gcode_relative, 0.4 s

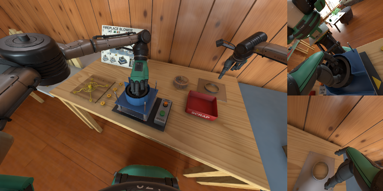R 650 -430 137, -1 -1 -100, 77 -63 0, 96, tips 15 -12 123, 23 102 125, 6 107 125, -10 40 66, -21 39 60. L 480 65 141, 1 -1 -100, 100 -5 1, 33, tips 14 -23 124, 24 -71 125, 6 -71 125, -10 -40 66, -21 -39 59. Base. Head 4 41. Camera 143 6 481, 65 5 -75, 7 -100 -1

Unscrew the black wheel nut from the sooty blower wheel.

T1 G91 G1 X0.0 Y0.0 Z0.0 A0.0 B0.0 C0.0 S95.5
T2 G91 G1 X0.0 Y0.0 Z0.0 A0.0 B0.0 C0.2 S19.6
T2 M100 (thumb) 0.1 -5.8 0.0
T2 M100 (index) 0.1 7.3 0.1
T2 M100 (middle) 0.0 7.3 -0.2
